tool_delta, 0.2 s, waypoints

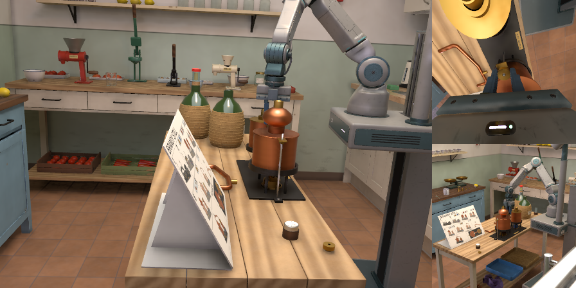R 201 263 1366, 0 100 0, 98 0 -20, 25. Base. Camera 1231, 1 25 97, 100 -5 0

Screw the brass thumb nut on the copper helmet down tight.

R500500499500500495511 B500500500
